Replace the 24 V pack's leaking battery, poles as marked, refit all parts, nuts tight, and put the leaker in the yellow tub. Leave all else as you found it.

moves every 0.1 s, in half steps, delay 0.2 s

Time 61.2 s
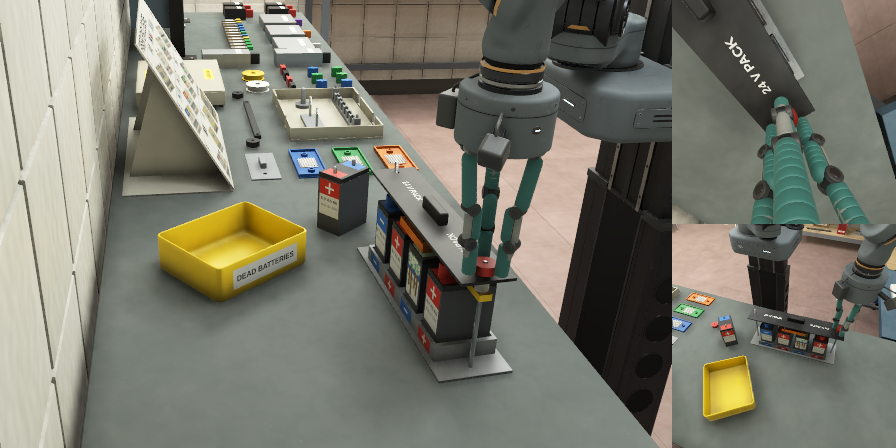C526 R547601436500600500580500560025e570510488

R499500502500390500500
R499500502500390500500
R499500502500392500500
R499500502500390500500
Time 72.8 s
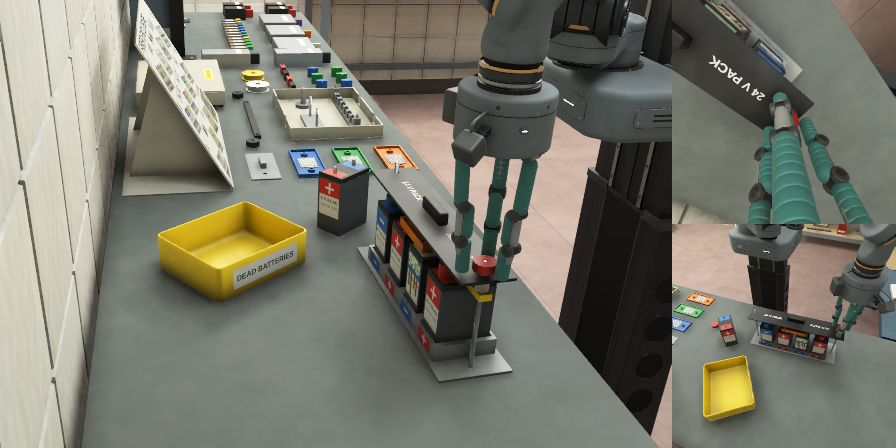C526 R547601436501600500600499496035e570510488

R500500500502558501484
R500500500500510500500
R500500500500462500500
R499500502500424500500
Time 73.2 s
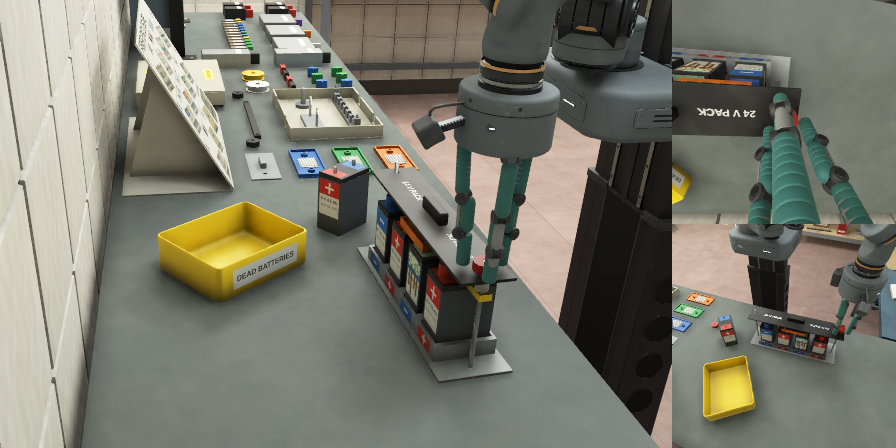C526 R547601436500600500590500456028e571510487

R497500500500400500500
R497500500500392500500
R498500499500392500493
R500500500498390499504
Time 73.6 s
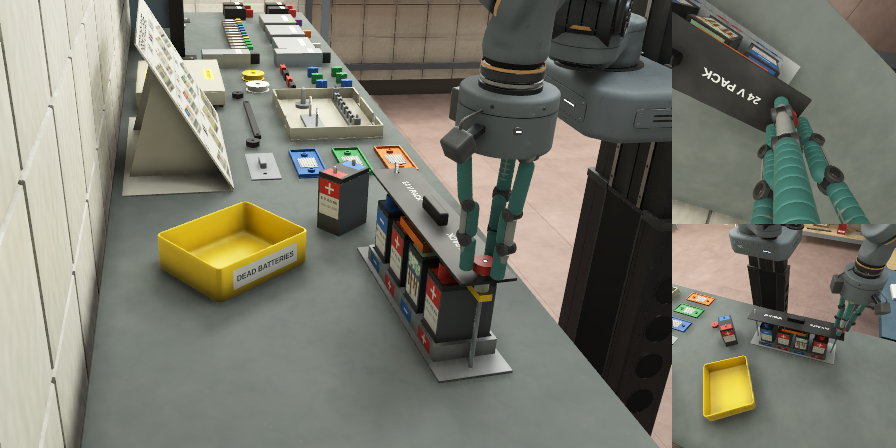C526 R547601436500600500597500523025e570510488

R500500500498390499500
R500500500500392500500
R500500500498392499500
R500500500498392499500
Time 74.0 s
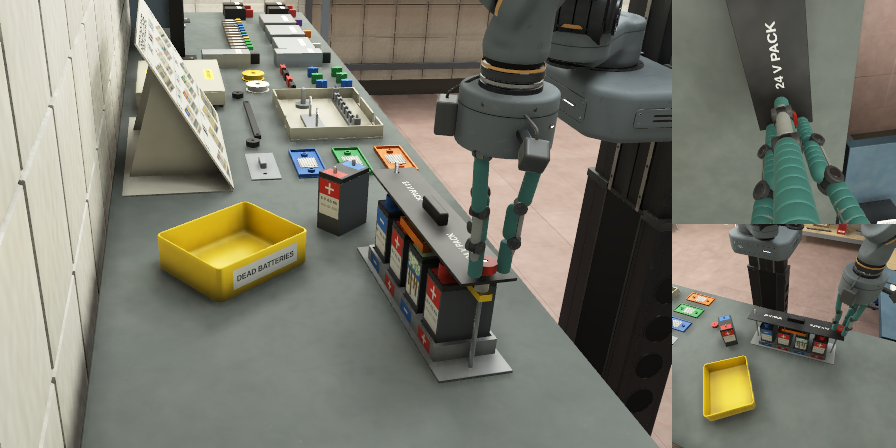C526 R547601436500600500548500588025e569511488

R500500500500390500500
R500500500500390500500
R500500500500388500500
R499500502501390498500
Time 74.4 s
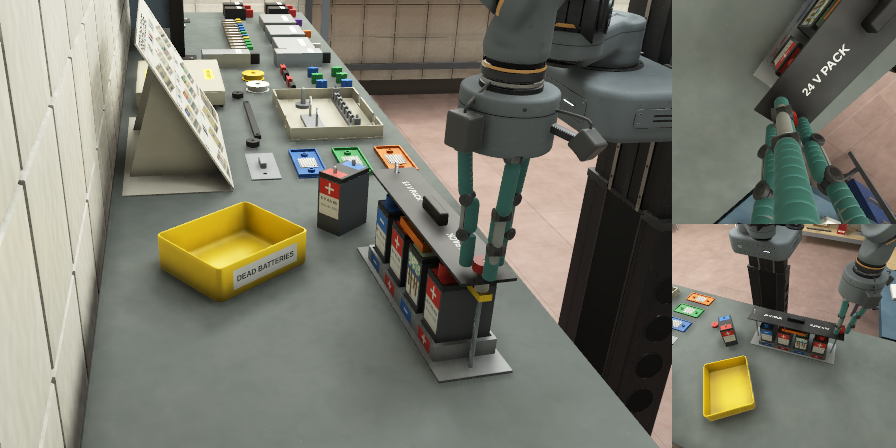C526 R547601436500600500468500595025e568511489

R499500502501390498500
R499500502500390500500
R499500502500392500500
R499500502500390500500
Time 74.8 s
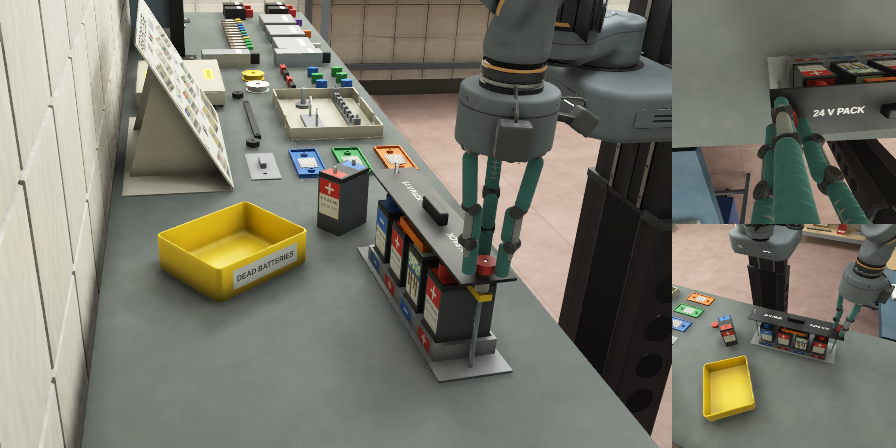C526 R547601436500600500408500539025e567512490

R499500502500390500500
R499500502501390498500
R499500502500390500500
R499500502500390500500
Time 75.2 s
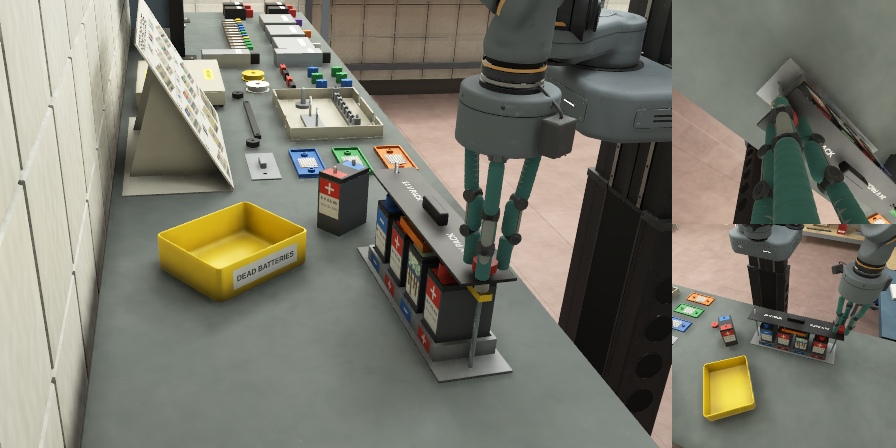C526 R547601436500600500409500458025e566513490

R499500502500390500500
R499502502500390500500
R498502503500390500500
R497502500500390500500
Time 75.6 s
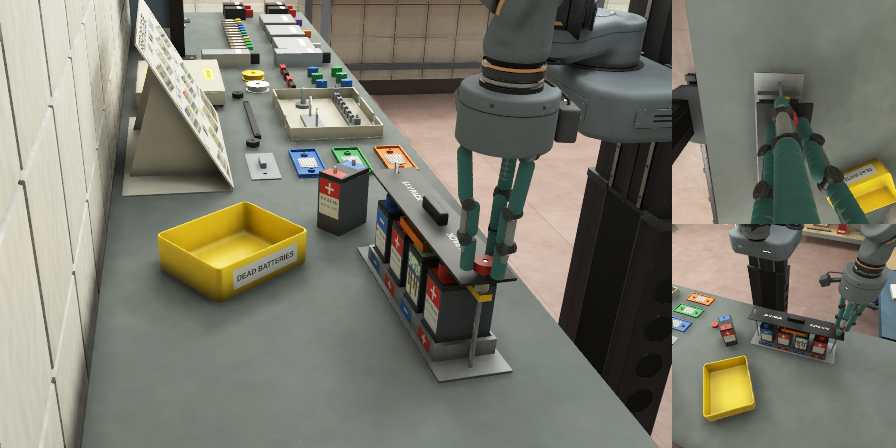C526 R547601436500600500470500404025e566513491

R497502500500396500500
R497502500500414500500
R497502500500438500500
R497502500500466500500
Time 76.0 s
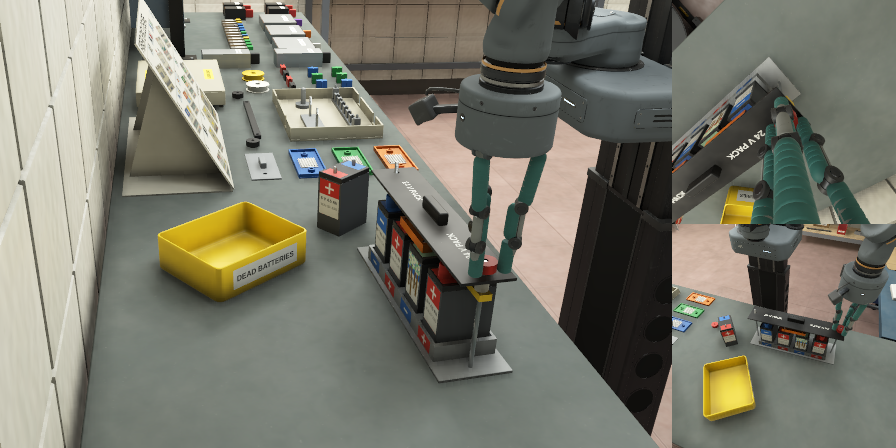C526 R547601436500600500544500410025e565514491

hold
hold
R497502500500524500510
R497502500500550500509
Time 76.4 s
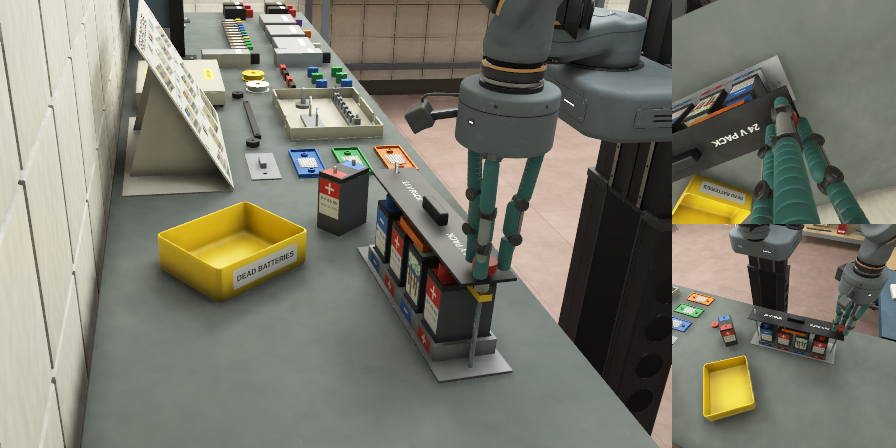C526 R547601436500600500557500418025e565514491

R498500499500576500500
R501500498500596500500
R503500500500606500500
R502500501500608500500
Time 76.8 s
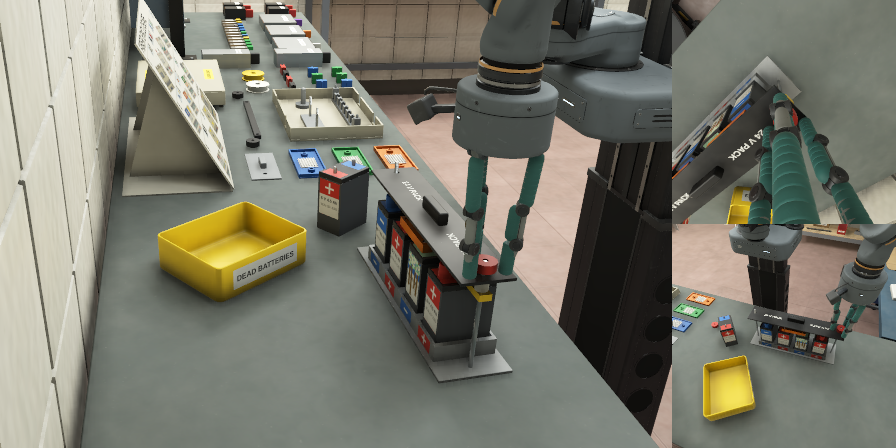C526 R547601436500600500507500400034e565514491

R500500500502608501500
R500500500502608501500
R500500500500606500500
R500500500500606500500
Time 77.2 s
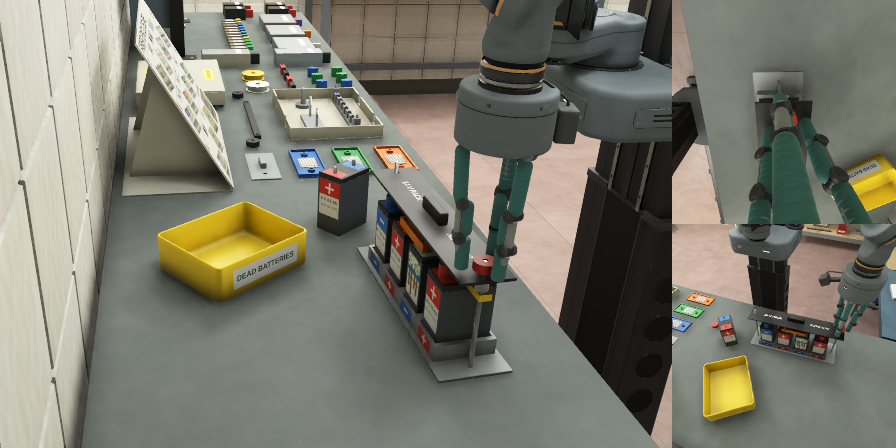C526 R547601436500600500431500427034e566513490

R498500499500608500500
R501500498500608500500
R500500500500608500500
R500500500499608502500
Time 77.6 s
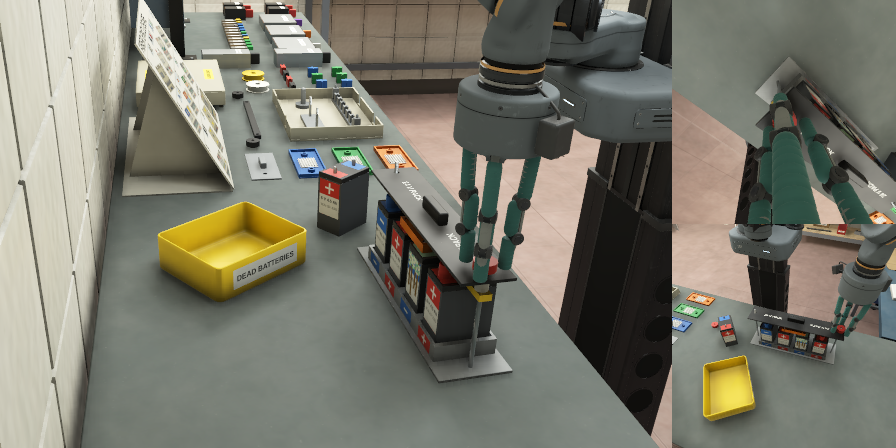C526 R547601436500600500400500500034e566513490

R500500500500608500500
R502500501500608500500
R500500500500608500500
R501500498500606500500
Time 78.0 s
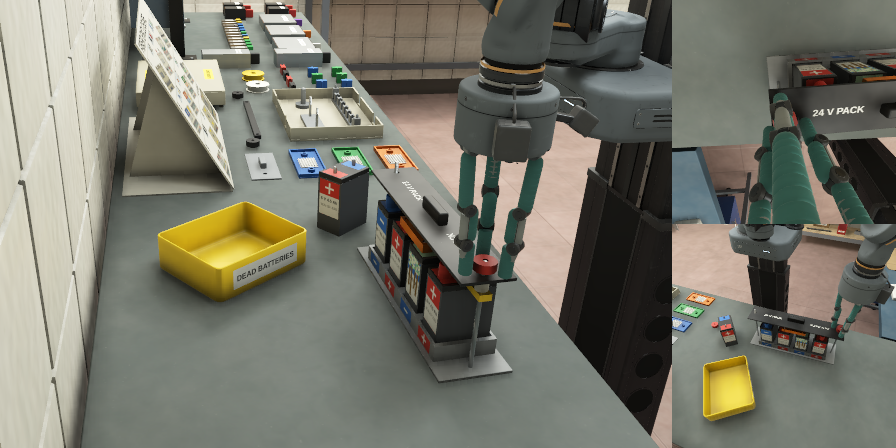C526 R547601437500600500432500573034e567512489

R500500500500608500500
R500500500500608500500
R499500502502608501500
R500500500502602501500
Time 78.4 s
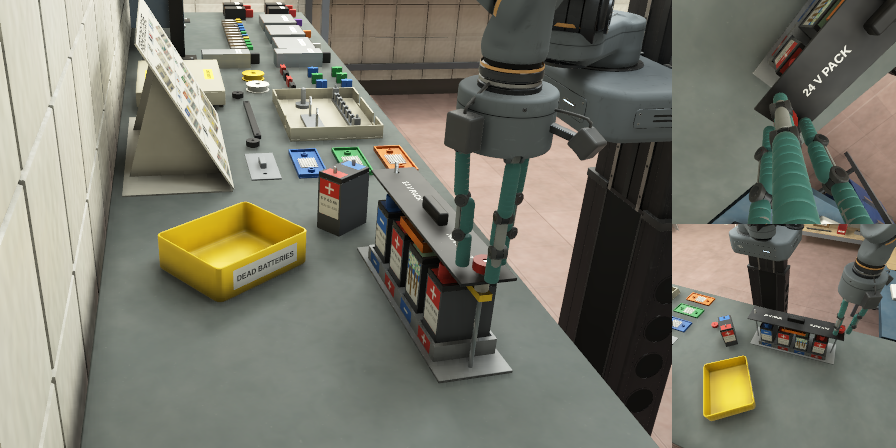C526 R547601436501600500507500600034e568511489

R501500498500586500500
R500500500500558500485
R499500502500510500500
R500500500500464500500
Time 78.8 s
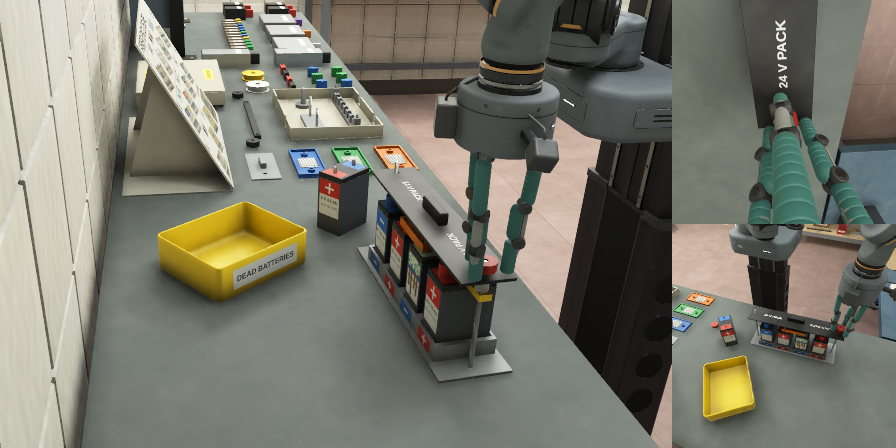C526 R547601436501600500564500577033e569511488

R500498500499426502500
R499498502500402500500
R499498502500392500500
R499498502500392500493
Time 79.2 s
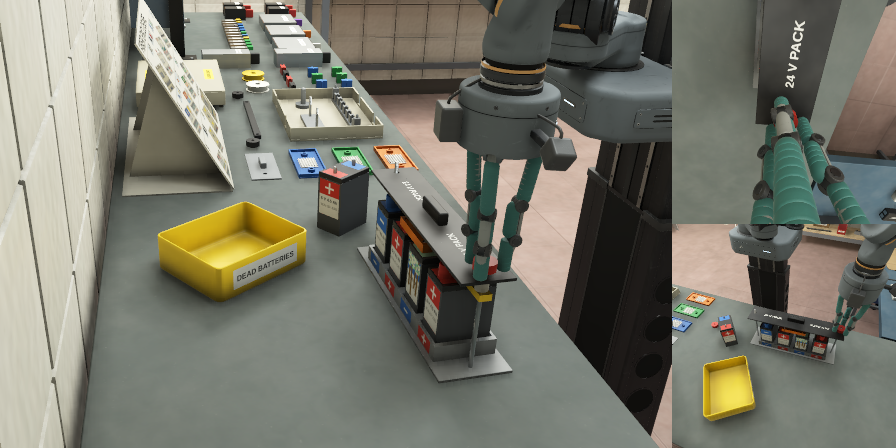C526 R547601436500600500522500598025e568511489

R499500502500392500504
R499500502500394500500
R497500500500394500500
R497500500500392500500
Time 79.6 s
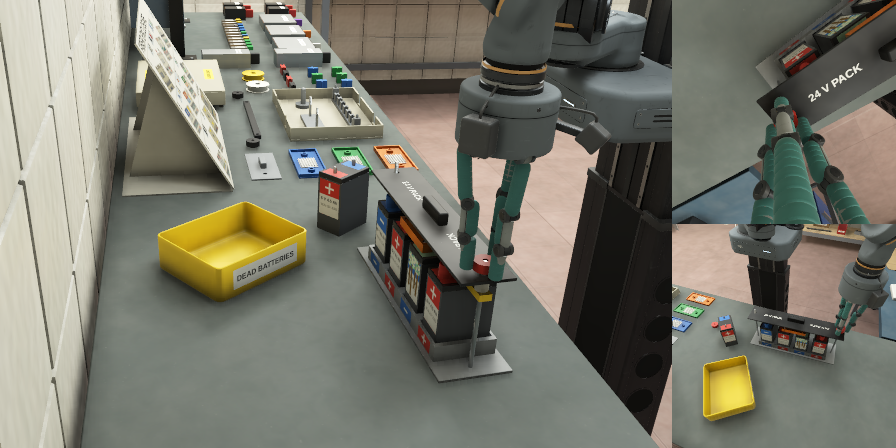C526 R547601436500600500443500582025e567512489

R497500500498392499500
R497500500498394499500
R497500500500392500500
R497500500500392500500
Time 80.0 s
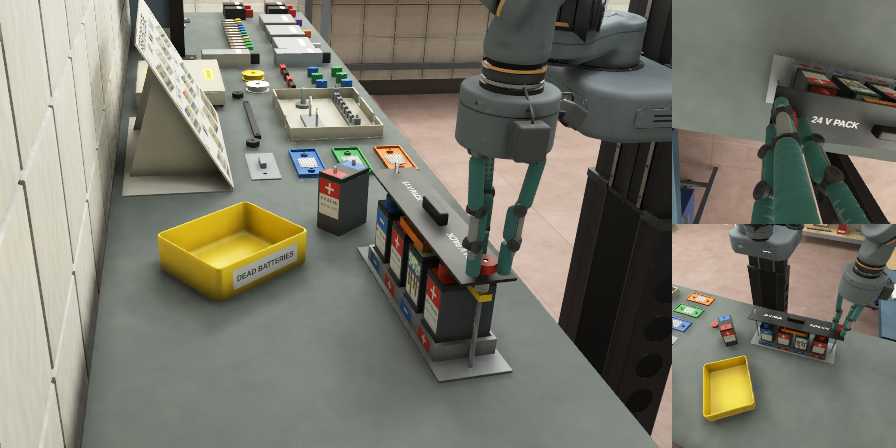C526 R547601436500600500401500515025e567512490

R500500500500392500500
R500500500500392500500
R500500500500392500500
R500500500500392500500
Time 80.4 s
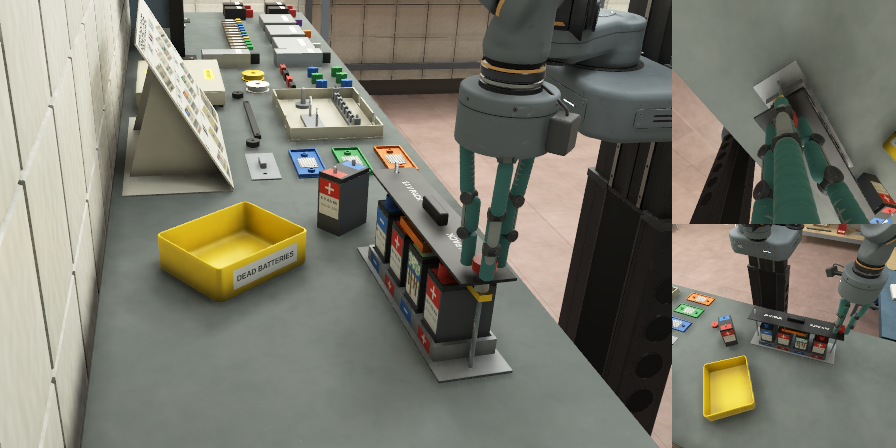C526 R547601436500600500422500438025e566513490

R500500500500394500500
R500500500500394500500
R500500500500392500500
R500500500500396500500
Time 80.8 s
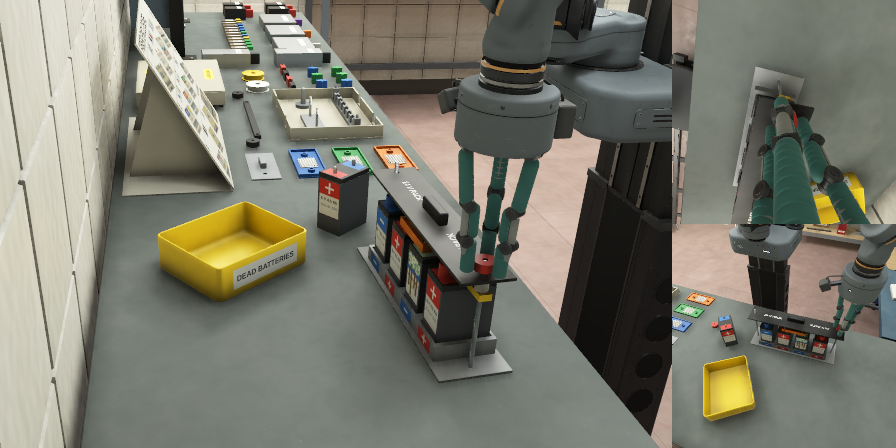C526 R547601436500600500492500400025e565513491

R500500500500414500500
R500500500500440500500
R500496500500468500500
R500492500
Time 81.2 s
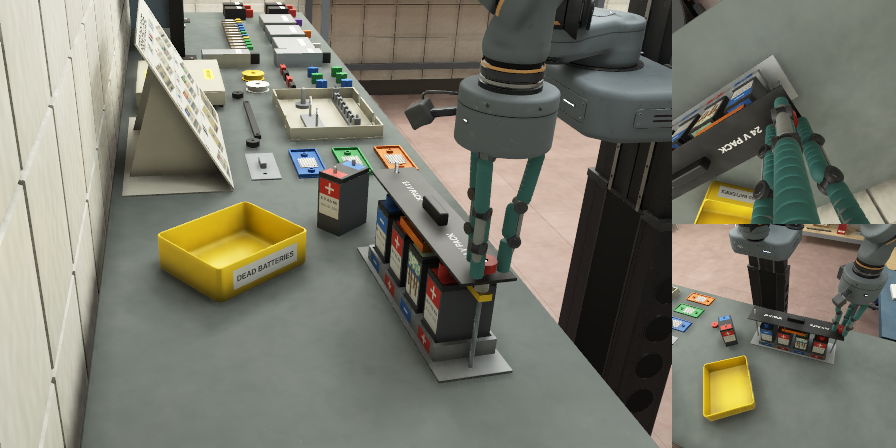C526 R547601436500600500553500415025e565514491

hold
R500498500500500500500
hold
hold
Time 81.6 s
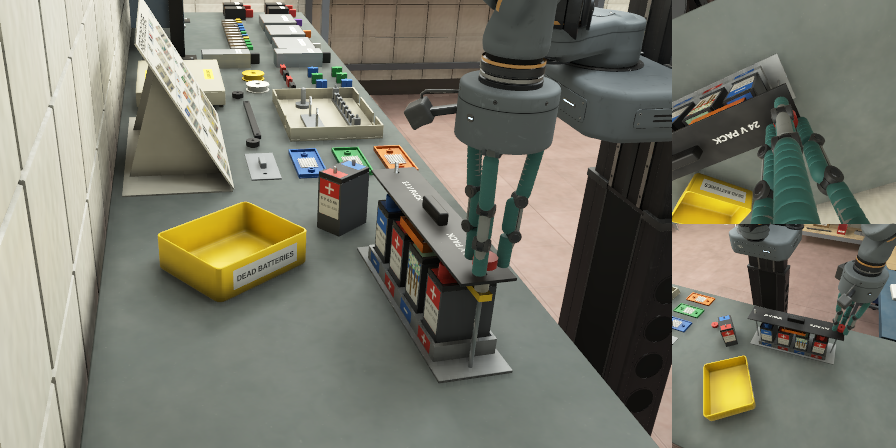C526 R547600436500600500557500418025e565514491

R499484502500504500500
R498468506500508500500
R491468521500518500500
R482476539500526500500
R468486564501528498500
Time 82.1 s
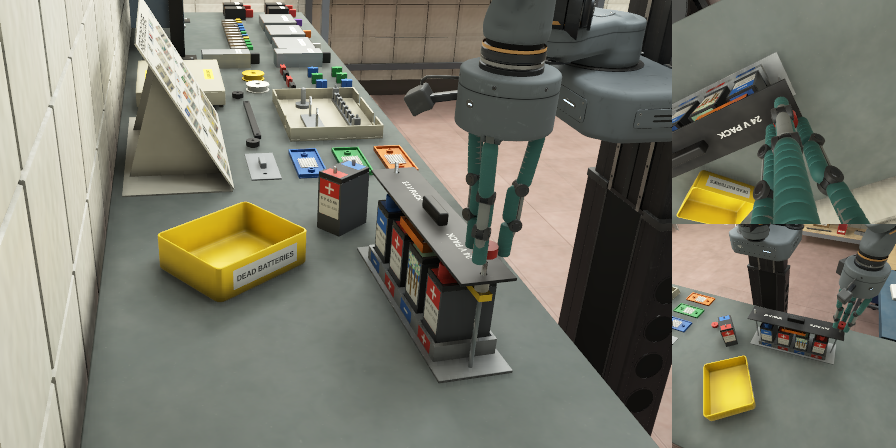C526 R546595438500600500551500414025e565510493

R457492583501528498500
R453494595500528500500
R453494598500528500500
R455494597501530498500
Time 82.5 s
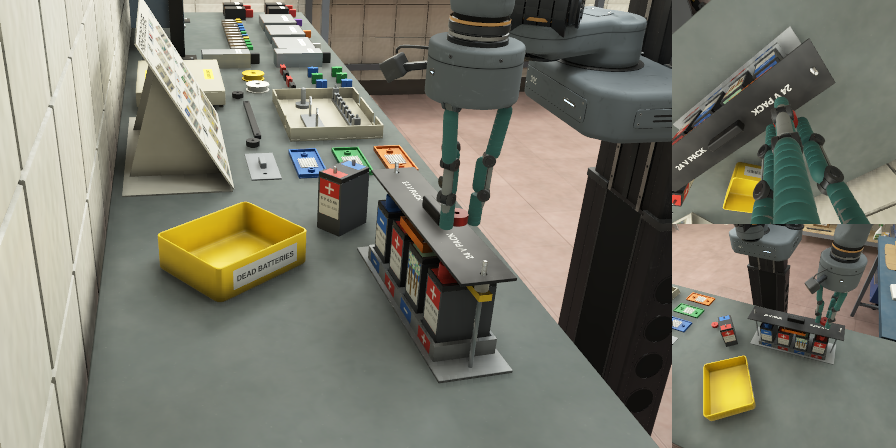C526 R537593455499600499531499405025e560501507

R453494595501530498500
R452496597503528500500
R452496597503528500500
R452494597501528498500
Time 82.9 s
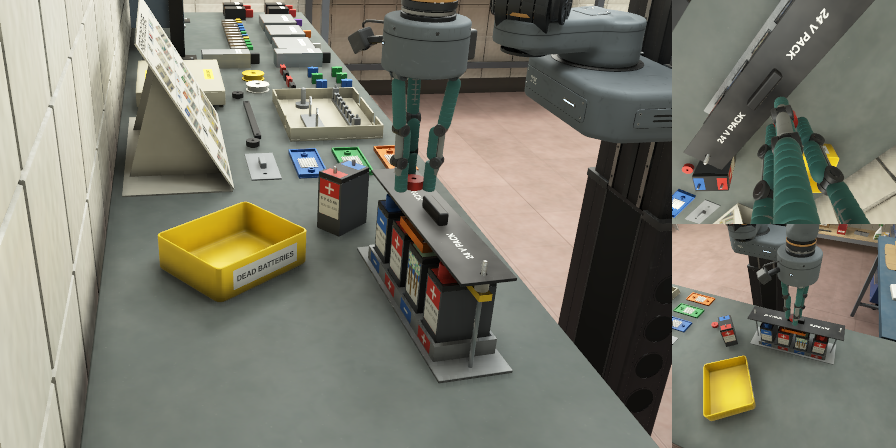C526 R526592476500600499509499400025e555495523

R452494597500528500500
R453498598502530501500
R452502597503530500500
R453508595501528498500
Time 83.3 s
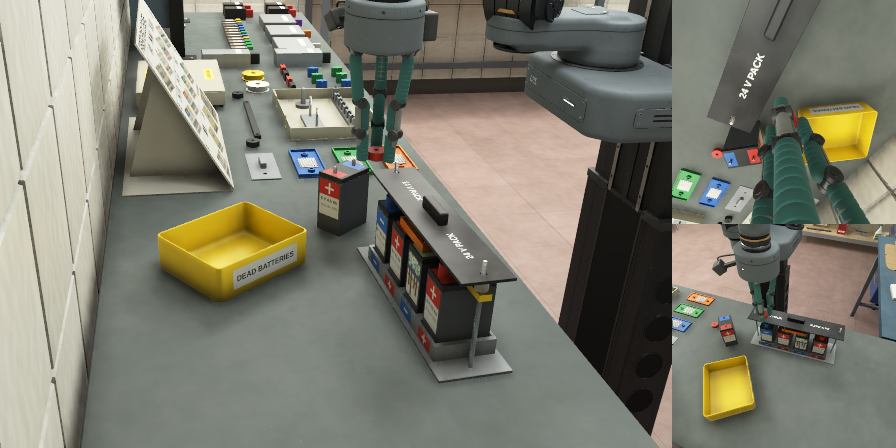C526 R515591498500600499487499401025e551491538

R452514594500528500500
R453522595502528501500
R456530592502528501500
R458544586500528500500
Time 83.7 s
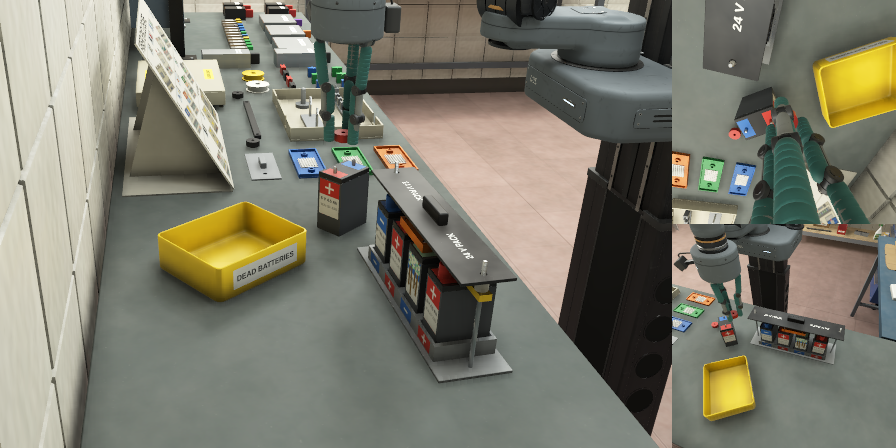C526 R504594518500600500466500406025e545490549

R460556580500530500500
R464570571502530501500
R470580561502528501500
R478590544500528503500
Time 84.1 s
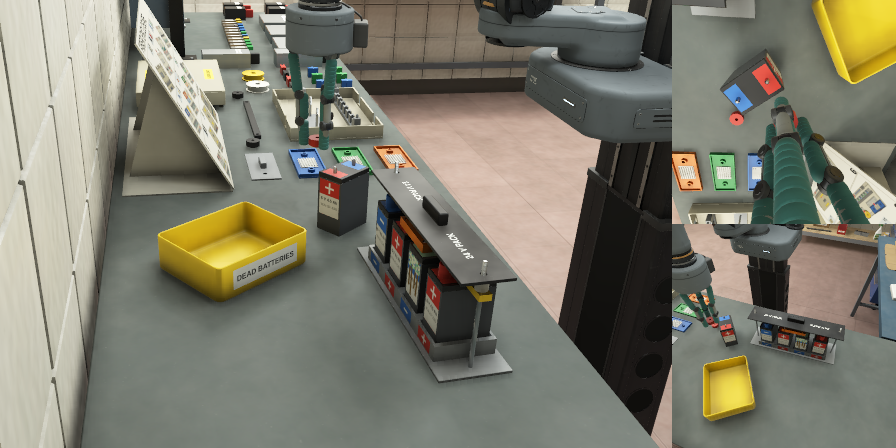C526 R495606536501600500445500416025e536495557

R484596530500528503500
R491592518499528502500
R495578509500526500500
R499558502502518501500
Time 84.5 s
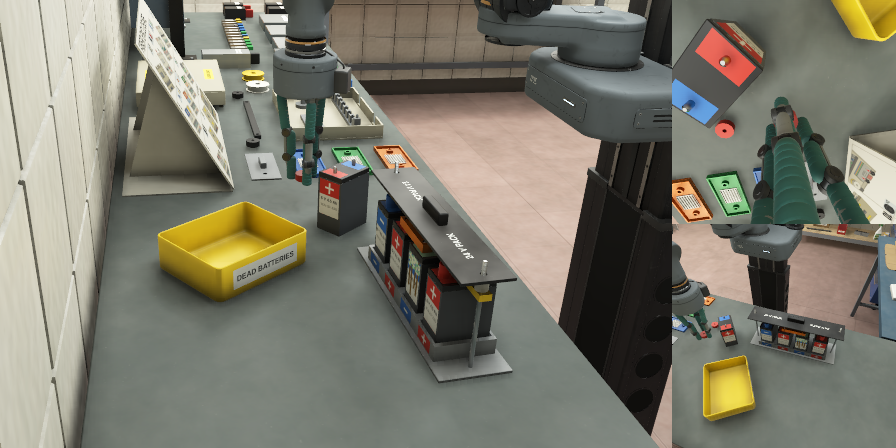C526 R491626544500600500429500430025e524506558

R500536497500508503516
R501518498
hold
hold
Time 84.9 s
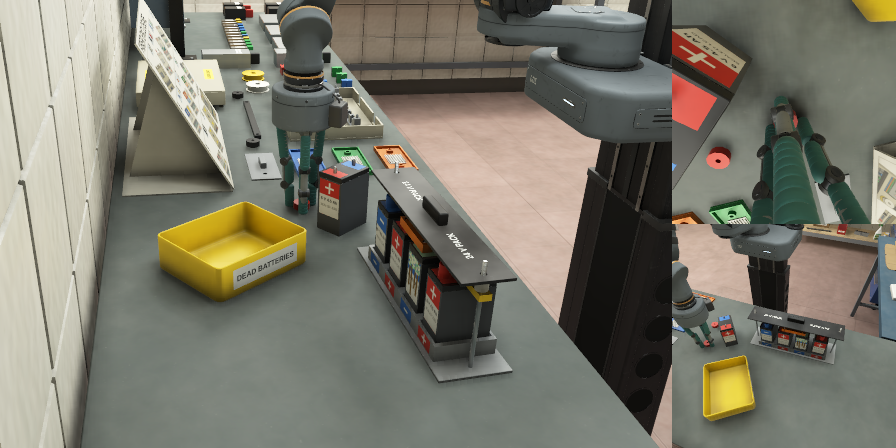C526 R491636544500600500423500436033e520512556

hold
hold
R501478498500506500500
R501454498500514500500
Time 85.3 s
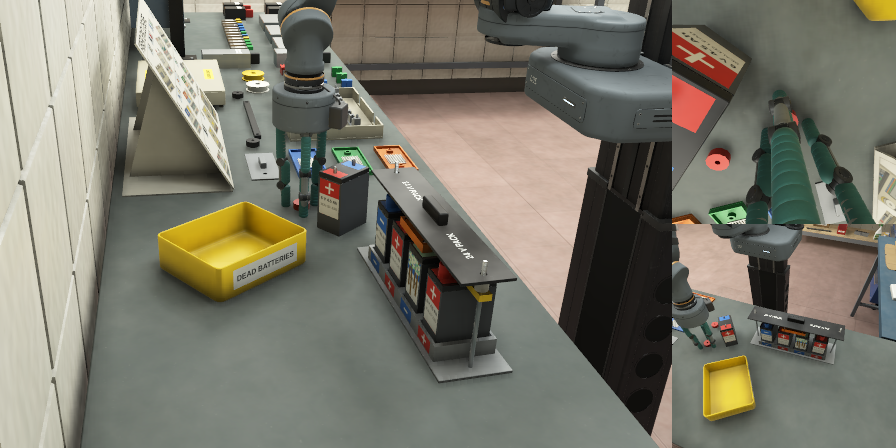C526 R491636544500600500423500436041e520512556

R505428494500524500500
R510412487500532500500
R513408477501534498500
R520412468501534498500
